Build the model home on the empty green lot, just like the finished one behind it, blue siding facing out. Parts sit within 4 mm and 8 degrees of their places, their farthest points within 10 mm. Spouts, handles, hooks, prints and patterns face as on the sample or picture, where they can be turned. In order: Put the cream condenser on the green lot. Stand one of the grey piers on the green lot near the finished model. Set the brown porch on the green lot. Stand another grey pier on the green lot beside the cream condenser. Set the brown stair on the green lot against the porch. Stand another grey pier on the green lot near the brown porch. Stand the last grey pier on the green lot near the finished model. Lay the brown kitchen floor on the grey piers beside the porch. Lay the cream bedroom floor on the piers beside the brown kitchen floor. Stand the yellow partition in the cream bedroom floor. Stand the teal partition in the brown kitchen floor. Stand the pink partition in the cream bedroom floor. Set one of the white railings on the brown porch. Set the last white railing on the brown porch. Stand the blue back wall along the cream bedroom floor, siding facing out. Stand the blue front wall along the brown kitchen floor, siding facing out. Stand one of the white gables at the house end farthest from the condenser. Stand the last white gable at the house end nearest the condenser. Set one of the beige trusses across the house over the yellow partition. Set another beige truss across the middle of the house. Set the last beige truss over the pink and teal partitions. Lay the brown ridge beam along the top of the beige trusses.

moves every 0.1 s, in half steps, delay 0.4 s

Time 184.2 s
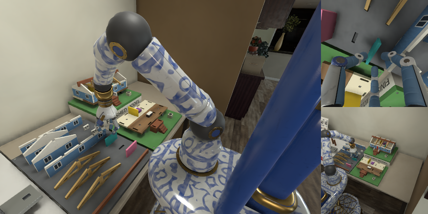C531 R445623387500600500412500548034t500475646i521513646m479513646e485511335

R502524501t500505500i496497500m503498500
R502532501
R500532500t500505500i496498500m503498500
R500528500502500501500t500505500i496498500m503498500
R500522500t500505500i496498500m503498500
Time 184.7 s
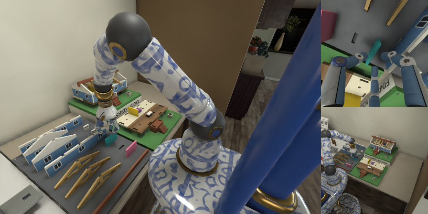C531 R445624387500600499412500548033t500475646i521513646m479513646e484512335

R501512498t500505500i496497500m503498500
R500504500t500505500i496497500m503498500
Rt500505500i496497500m503498500
Rt500501500i495497500m503498501
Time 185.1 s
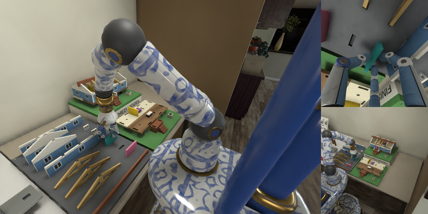C531 R445630387500600500412500548023t500481646i517510647m483510646e481515337

Rt500499500i500500499m504498501
Ri500500499m505497500
Rm506496499
Rm506496499
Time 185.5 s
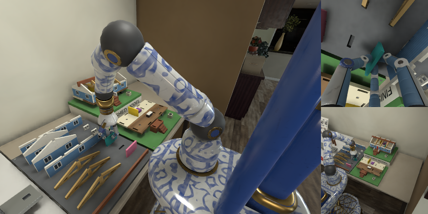C531 R445632387499600500412500548014t500487647i513507647m486508646e481515337

Rm506496499
Rt500507497i493496497m508495496
Rt500518491i481489488m519489486
Rt500526484i471484477m529483474
